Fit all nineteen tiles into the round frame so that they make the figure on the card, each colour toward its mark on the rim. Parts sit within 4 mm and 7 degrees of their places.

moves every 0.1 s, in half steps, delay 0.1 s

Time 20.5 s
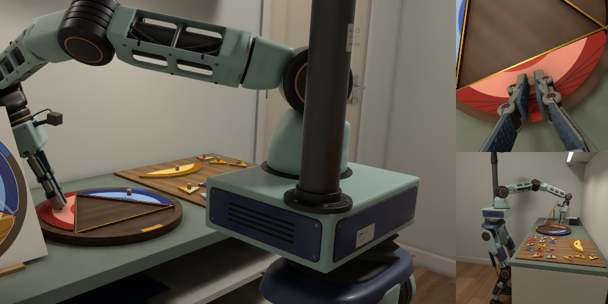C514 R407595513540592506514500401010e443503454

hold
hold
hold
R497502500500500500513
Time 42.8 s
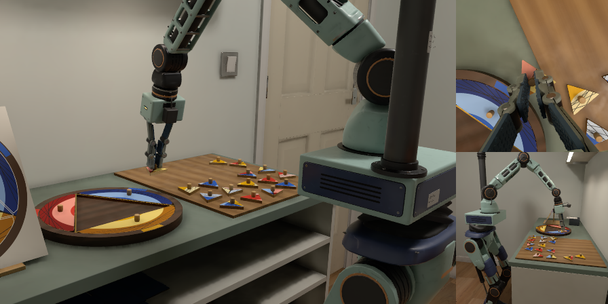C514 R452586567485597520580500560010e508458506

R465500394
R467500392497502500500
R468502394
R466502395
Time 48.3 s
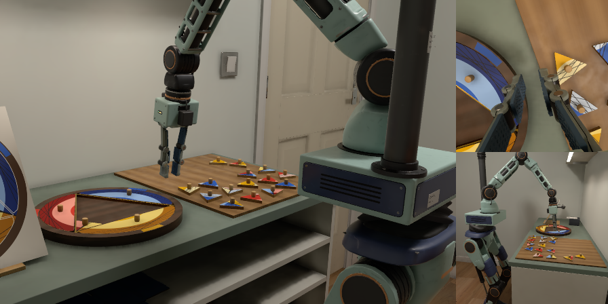C514 R466588562491599510575500566024e513454510

R552500596496496496500
R551500591496496496500
R552500596497496497500
R553500593499496499500
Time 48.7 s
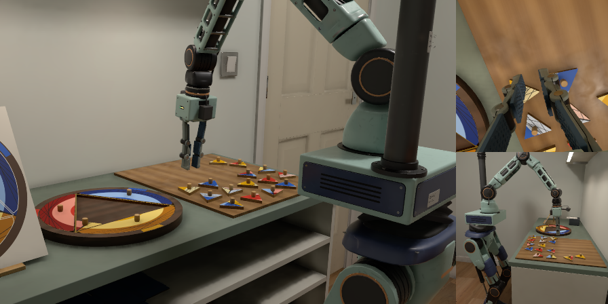C514 R479588585494600506572500569024e518457528

R551498594499496496500
R551500594499494496500
R552500596497494497500
R553500593497496497500
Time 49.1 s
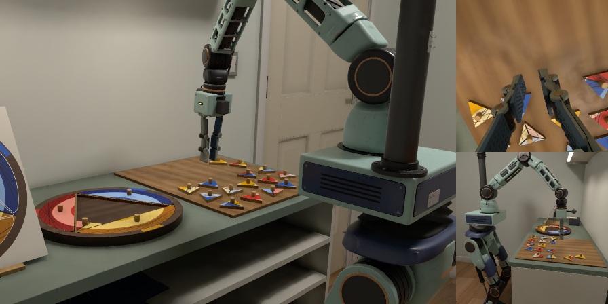C514 R491588606496600504570500572024e522463542

R553500593497496497500e516540556
R551500594500496497500
R551500594500496497500
R550502590497496497500
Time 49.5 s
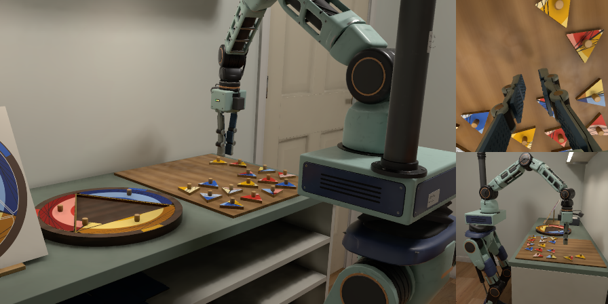C514 R502587627498600502567500574024e526473555

R542506575499496499500
R533510559501496499500
R520512536501498499500
R509514519
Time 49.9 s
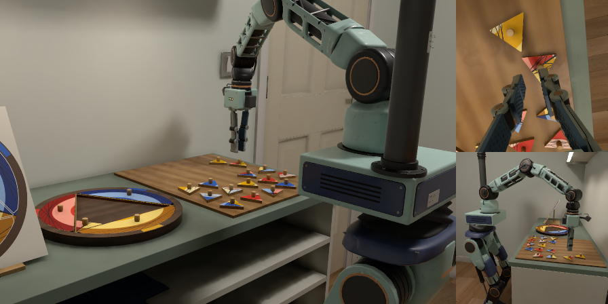C514 R511589641500600500565500576024e530481563

R503508506
hold
hold
hold
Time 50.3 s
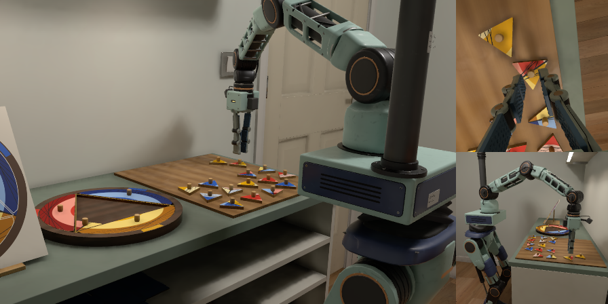C514 R512590643500600500565500576024e531484565

R500510500
R500522497
R500532497
R499534499
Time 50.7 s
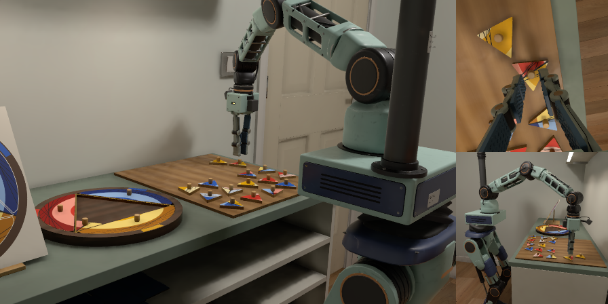C514 R512593643500600500565500576024e531486566

R500526500
R500516500
hold
hold
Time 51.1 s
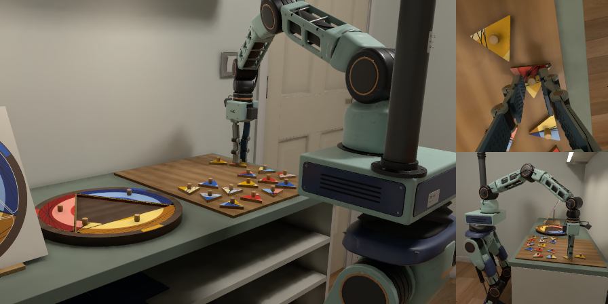C514 R512599643500600500565500576024e531488566

R500500500500500500483
hold
hold
hold
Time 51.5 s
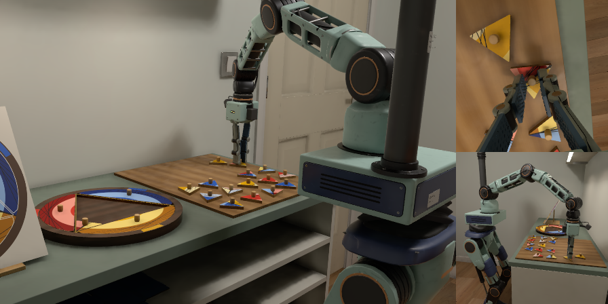C514 R512599643500600500565500576011e531488566

hold
hold
R500500500500500500496
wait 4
R500484500
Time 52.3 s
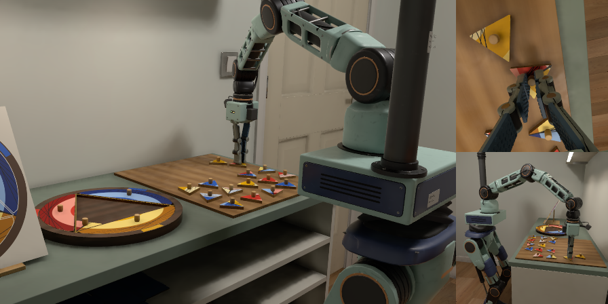C514 R512599643500600500565500576011e531488566

R499468496
R487452477
R472446455
R459458429499498499500
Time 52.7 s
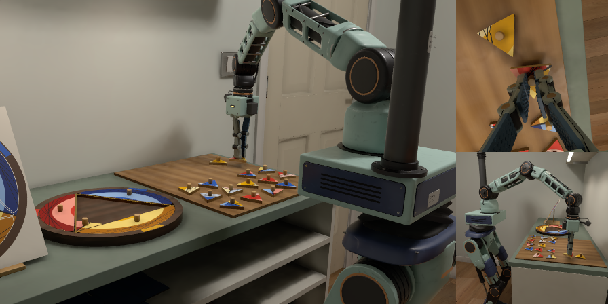C514 R511592641500600500565500576011e530483564

R449478411e467448441
R443492403499498499500e466454436
R443498403e470460441
R445500404499498501500e474466442
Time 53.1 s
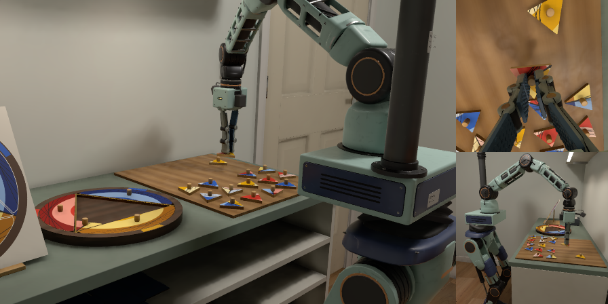C514 R498586620500600501564499577011e523468548

R445500404499496501500
R445500401
R445500404499498499500
R443502403499498499500
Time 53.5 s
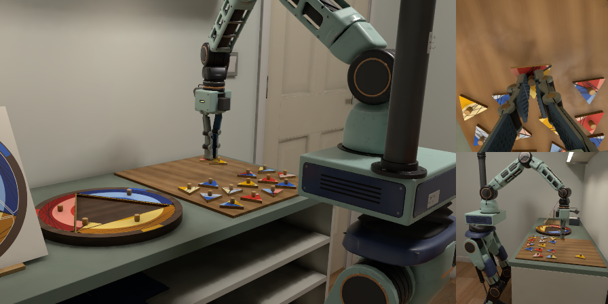C514 R486586599500600501562500578011e518462535

R445500404
R445500404500498500500
R443500403499496501500
R445500404
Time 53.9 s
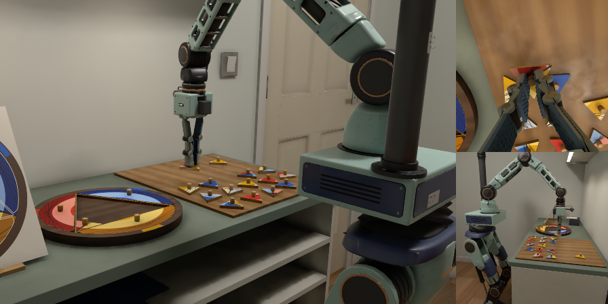C514 R475586580500600501561499579011e515459525

R445500404497498500500
R443500403499496499500
R443500403e479502441
R443500403499498501500
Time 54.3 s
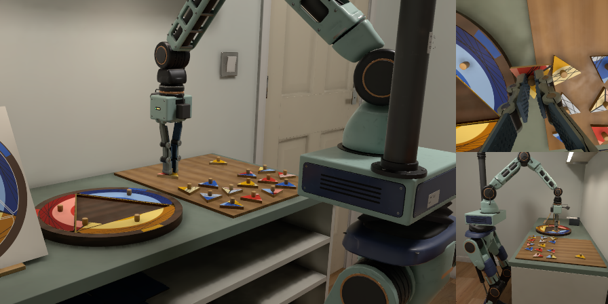C514 R462586559500600500559500580011e511458514

R443500403499498501500
R445500404500498500500
R443500403500496500500
R445500404
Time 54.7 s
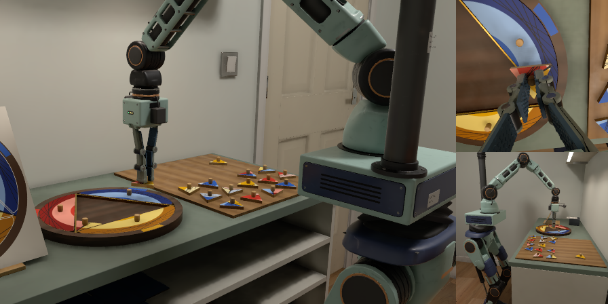C514 R450586537500600500558500581011e507459502

R445500404499498501500
R445504404499498501500
R449510409
R457520426500498500500e478532458
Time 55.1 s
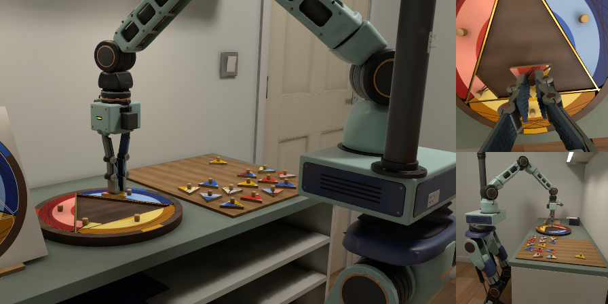C514 R437587516500600500557500582011e503463492

R467528446
R481528471
R493524487
hold
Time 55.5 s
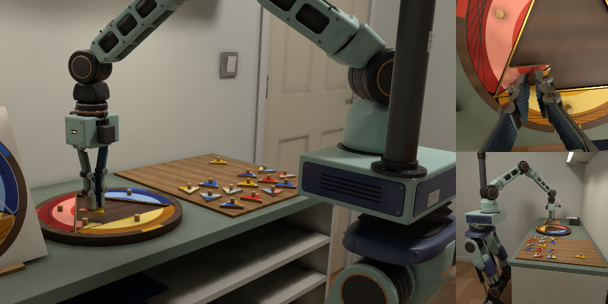C514 R430592504501600501556499583011e498470485

R500504500
hold
hold
R499502501
R500506503
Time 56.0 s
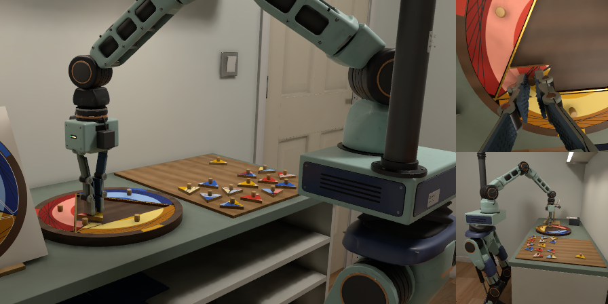C514 R429594503500600500556500583011e498471485

R500510503
R500512500
R499512499
R500508497
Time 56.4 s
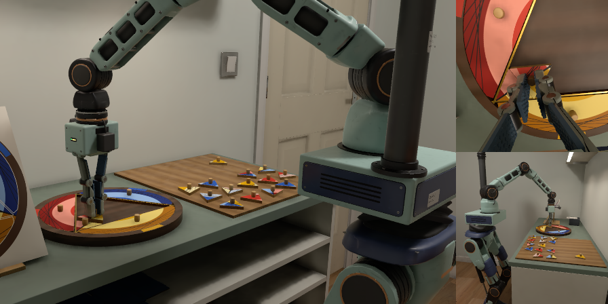C514 R429596503501600500556500583011e497473485

R500504497
R499502499
hold
hold
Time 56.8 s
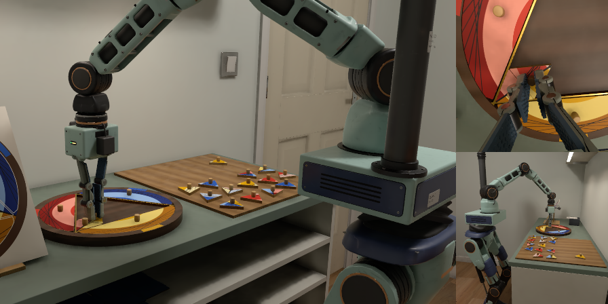C514 R429597503500600500556500583011e496473485

hold
R500500500500500500513
hold
hold
hold
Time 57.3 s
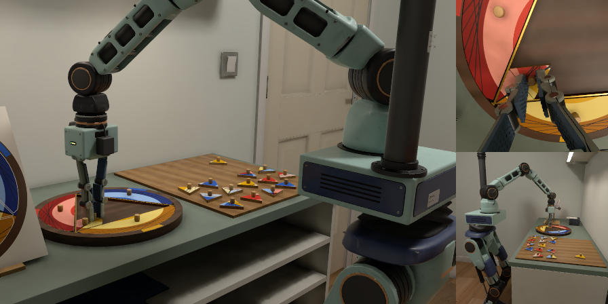C514 R429597503500600500556500583024e496473485

R501492501
R504478502
R518466511500496500500
R543460526500492500500
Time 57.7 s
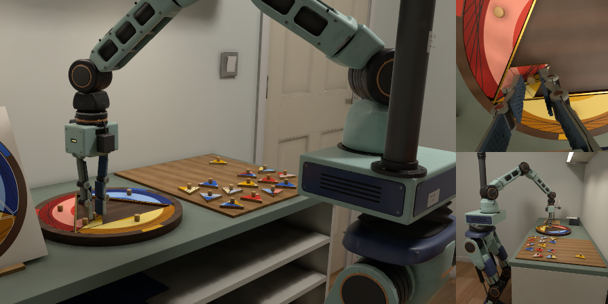C514 R430594503500600500556500583024e499469485

R568464541500488500500
R585478552500484500500
R594492555501482499500
R595500557501482499500
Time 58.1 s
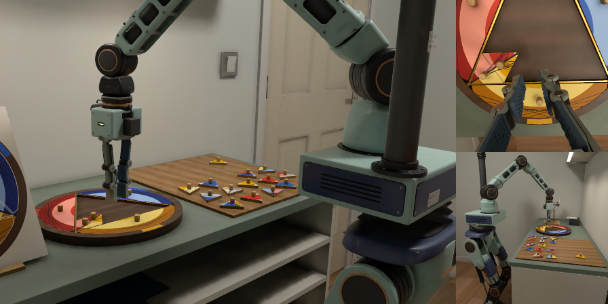C514 R446588513499600500547500588024e509456492

R595500557500482497500
R598500560500482497500
R597500558500482500500
R597500558500482500500e541472536
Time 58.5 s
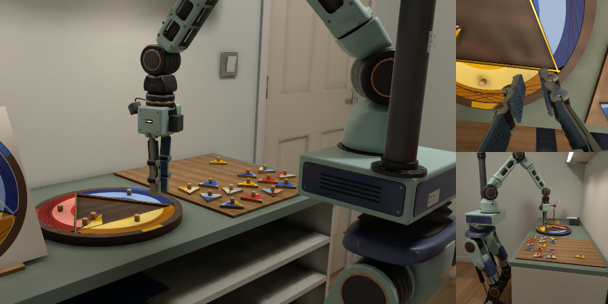C514 R467588525500600500534500594024e519448501

R597500558500482497500e538478533
R595502557500482497500
R595502559501482499500
R594500558501484499500
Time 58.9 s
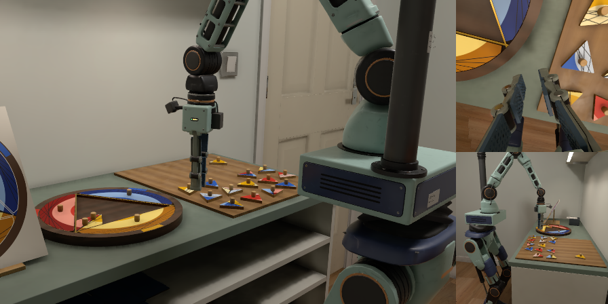C514 R486588536499600500522500598024e526444507

R595500557500484497500
R595502557500482497500
R585504552501484499500
R572506543501486499500
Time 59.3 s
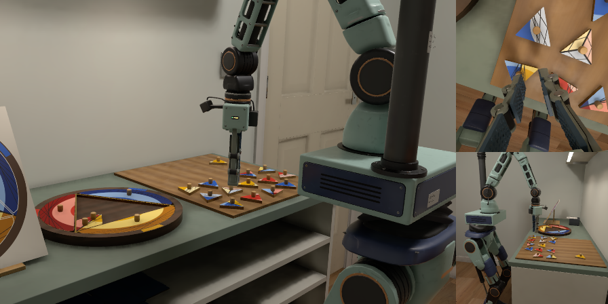C514 R510588550499600500507500600024e538440519

R550510530501490499500
R529514517
R512512508
hold
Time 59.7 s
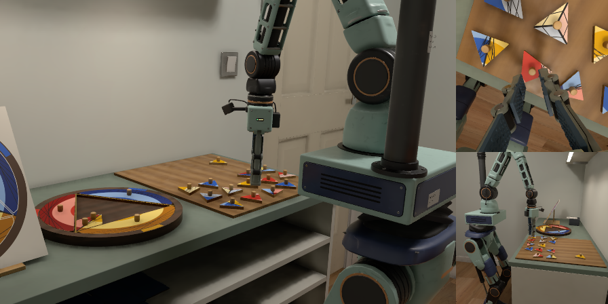C514 R520590556500600500501500600024e541441524

hold
hold
R496510498
R493520498
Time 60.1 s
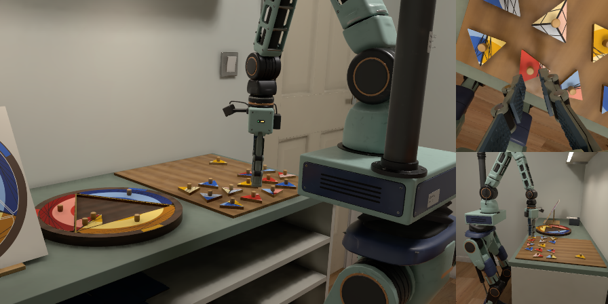C514 R520590556500600500501500600024e540441523

R493528498
R496530501
R500524500
R500516500
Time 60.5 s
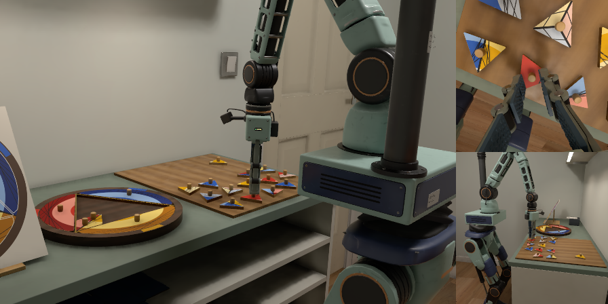C514 R518597556500600500501500600024e536445528

hold
R500502500
hold
R500500500500500500483
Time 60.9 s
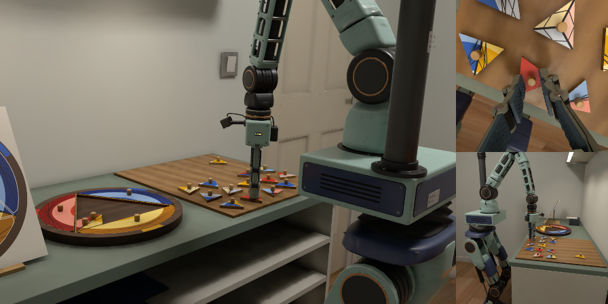C514 R518598556500600500501500600024e535446529

hold
hold
hold
hold
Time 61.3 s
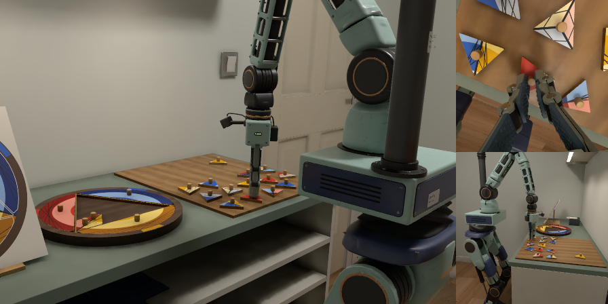C514 R518598556500600500501500600011e535446529

R500500500500500500496
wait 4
R500486500
R497472497
R479458486500504500500
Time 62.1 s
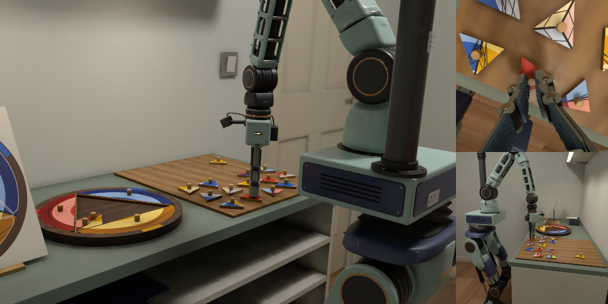C514 R518596556500600500501500600011e537444527

R457450477500510500500
R432460467499516499500
R414478459499522499500
R403490453499526501500
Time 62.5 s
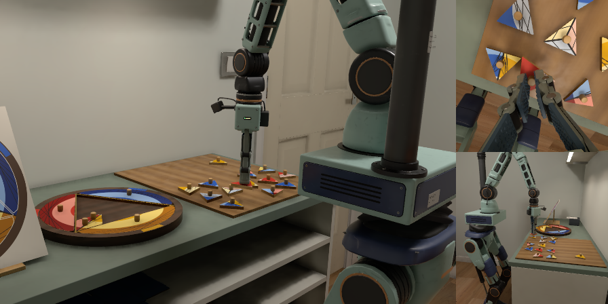C514 R507587550500600500511500599011e534441515

R403498450499526501500e454516458
R404500452499526501500e451520458
R403500453500526500500
R403500453501526501500
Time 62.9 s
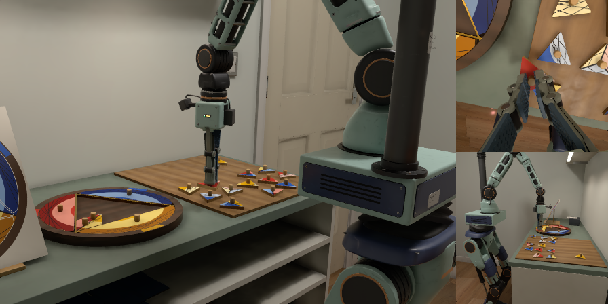C514 R488586541501600500528500596011e526444508

R403500453500526503500
R403500453500526503500
R404500452499524501500
R406500453499524501500
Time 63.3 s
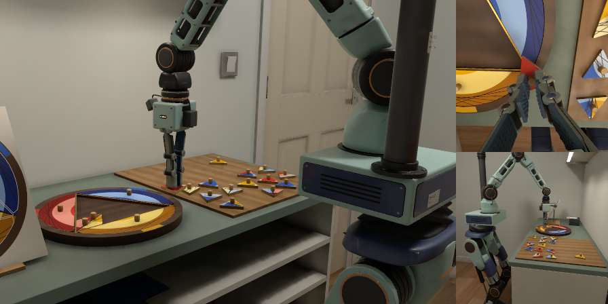C514 R467586531501600501547499588011e516450500

R404500455500526503500
R406500453500526503500
R404500452499526501500
R406504453500526500500
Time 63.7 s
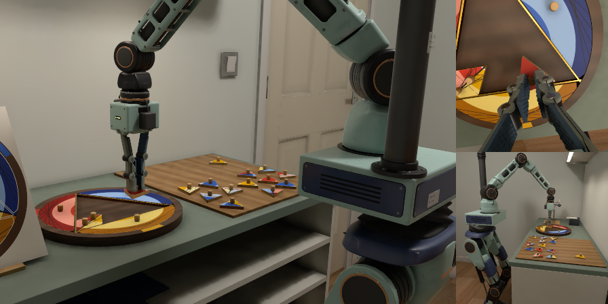C514 R443586519501600500565499576011e504462491

R411510456501524501500
R428522466500518503500
R449528477500512503500e470548485
R472528487
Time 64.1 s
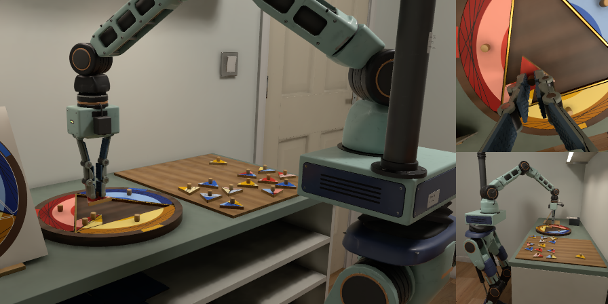C514 R427589512501600501576499565011e497472487

R490522495
R497512500
hold
hold
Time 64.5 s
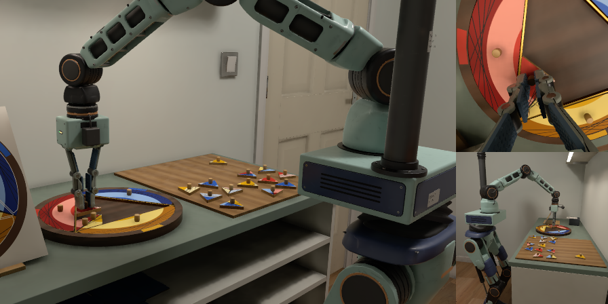C514 R423594510500600500577499563011e494477486

hold
R503502500
R503506500499500499500
R501510501
R500514500
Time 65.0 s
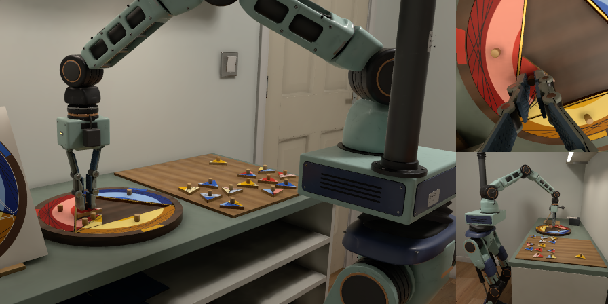C514 R423595510501600500577499563011e493478487

R500510497
R499506493
R499504496
R499504499
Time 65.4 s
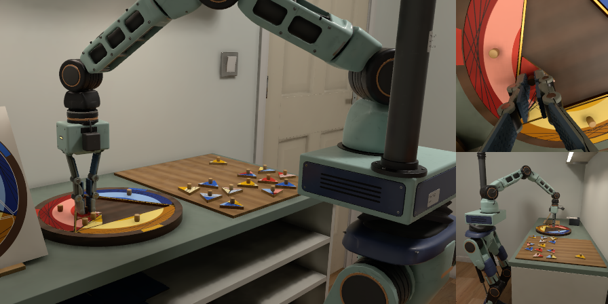C514 R423597509501600500577499563011e493479486

hold
hold
R500500500500500500513
hold
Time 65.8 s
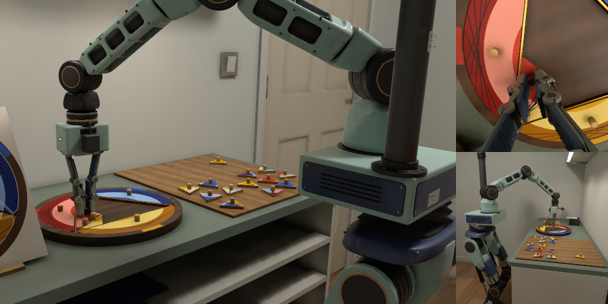C514 R423597509501600500577499563011e493479486

hold
hold
R501498501
R501486501
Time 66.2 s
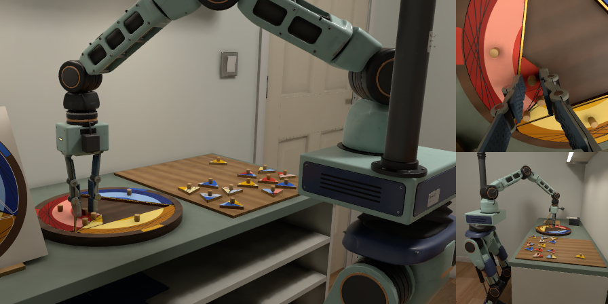C514 R423597509501600500577499563024e493479486

R504472507
R516460532501496501500
R530458559501490501500
R542468584500486500500
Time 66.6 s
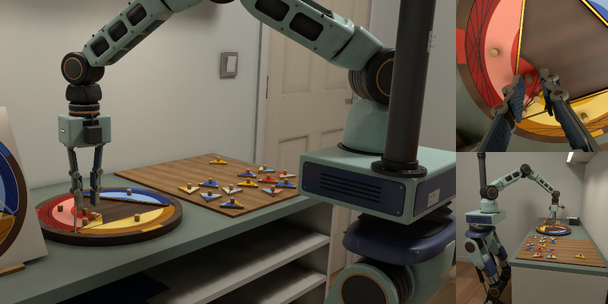C514 R424592512500600500577499564024e495475487

R548486597500482500500
R549496601501482501500
R549500598501482501500
R552500601503482500500e516488550
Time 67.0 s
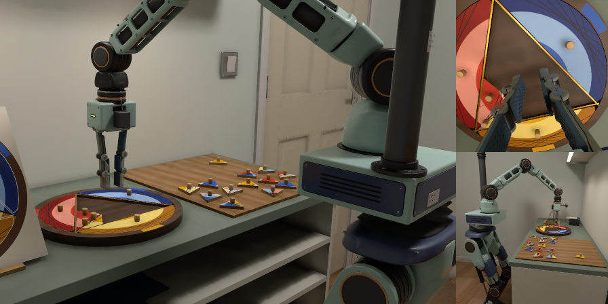C514 R436587535499600501567500575024e501466502

R552500601503482500500e516490550
R549500601501482501500e519492556
R549500601501482501500
R551500603501482501500
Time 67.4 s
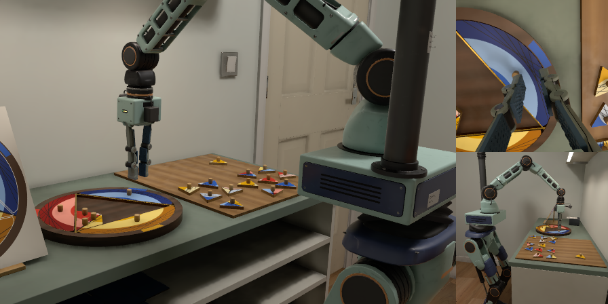C514 R446587554498600501557500582024e504464511

R552500601501482501500
R551500603501482501500
R549500601501482501500
R549500601501482501500
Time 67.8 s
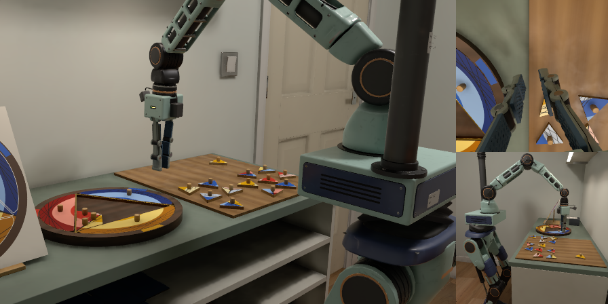C514 R458587577496600501545500589024e509464525

R551500600501482501500
R552500601501482501500
R552500601503482503500
R551500600503482503500
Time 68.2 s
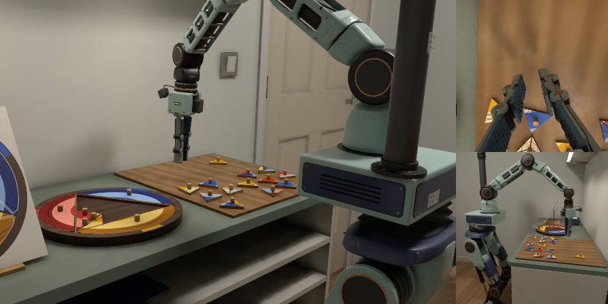C514 R471587602495600501530500595024e518469543

R551500600501482501500
R549500601501482501500e527538559
R549500601501482501500e529544558
R549500601503482503500e533550559
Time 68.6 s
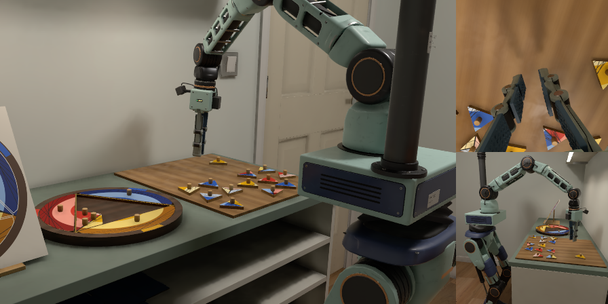C514 R482587624493600501516500599024e524477557

R550502596501482504500
R543506583500484503500
R533510565501488501500
R519514542
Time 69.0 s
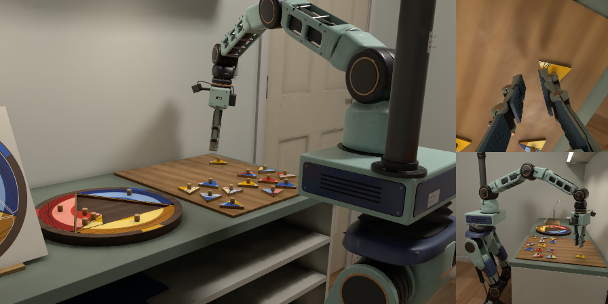C514 R492588642492600499504501600024e530488566

R509514522
hold
R500502503
hold
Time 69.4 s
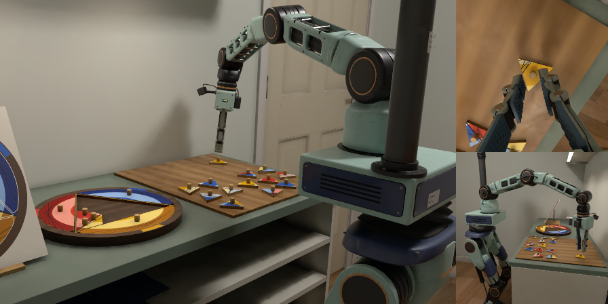C514 R495590648491600500502501600024e533495570

hold
R500510500500498500500
R500522500
R500530500
